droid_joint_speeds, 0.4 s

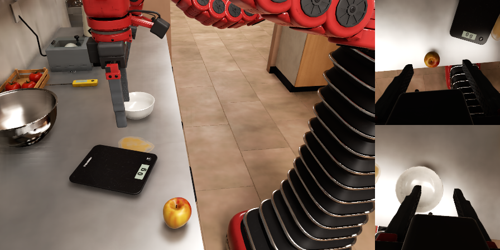R joints 50 20 -37 14 -40 -37 -12, 699 -228 213, 27 -5 -96, 10 -99 8, 52. L joints 55 36 -27 5 16 -40 6, 655 281 324, 0 0 -100, 0 -100 0, 80. Torso joints 828. Camera 588 759 614, -10 -81 -58, -99 12 0

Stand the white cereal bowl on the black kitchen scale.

[-0.91, -0.34, 0.02, 0.34, -0.99, 0.19, -0.84, 0.35, 0.00, 0.00, 0.00, 0.00, 0.00, 0.00, 0.00, 0.00, 0.002]
